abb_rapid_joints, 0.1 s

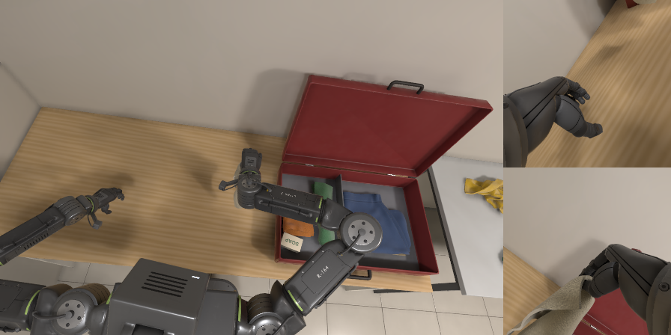R joints 122 46 -116 128 39 -71 97, 545 -132 1177, 45 0 -89, 89 0 45, 0, tips 11 29 103, 17 38 104, 3 41 107, -11 39 103, -23 40 92. L joints 100 94 -123 126 65 -36 17, 404 333 957, 0 0 -100, -91 42 0, 50, tips 12 -8 104, 17 -71 105, 3 -70 105, -11 -71 102, -23 -73 92. Torso joints 786. Base. Camera 112 -88 1965, 45 -7 -89, 7 -99 12
T_ROB_R: MoveAbsJ [121.6,45.7,-116.1,127.6,38.6,-70.5,97.3], vmax, fine, tool0;
T_ROB_R: g_MoveTo 0.0;
T_ROB_R: Set_thumb [10.5,29.2,103.3];
T_ROB_R: Set_index [17.3,37.5,103.9];
T_ROB_R: Set_middle [3.5,40.7,106.8];
T_ROB_R: Set_ring [-10.5,38.7,102.8];
T_ROB_R: Set_little [-23.1,40.2,92.2];
T_ROB_L: MoveAbsJ [100.4,93.8,-123.3,126.1,64.8,-35.8,16.6], vmax, fine, tool0;
T_ROB_L: g_MoveTo 49.5;
T_ROB_L: Set_thumb [12.5,-8.4,104.3];
T_ROB_L: Set_index [17.5,-70.6,105.0];
T_ROB_L: Set_middle [3.1,-70.5,104.9];
T_ROB_L: Set_ring [-10.7,-70.6,102.1];
T_ROB_L: Set_little [-23.2,-72.7,91.9];
Set_torso [786.3];
Set_base [0.0,0.0,0.0];

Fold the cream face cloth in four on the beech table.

T_ROB_R: MoveAbsJ [118.5,41.1,-115.4,126.9,36.9,-72.8,100.8], vmax, fine, tool0;
T_ROB_R: Set_thumb [16.5,57.2,89.7];
T_ROB_R: Set_index [15.4,22.3,95.6];
T_ROB_R: Set_middle [4.4,29.4,99.7];
T_ROB_R: Set_ring [-10.5,38.4,102.6];
T_ROB_R: Set_little [-23.1,40.9,92.1];
T_ROB_L: Set_thumb [12.5,-8.2,104.3];
T_ROB_L: Set_index [17.4,-70.7,105.0];
T_ROB_L: Set_middle [3.2,-70.6,105.0];
T_ROB_L: Set_ring [-10.7,-70.8,102.1];
Set_base [0.0,-0.1,0.0];
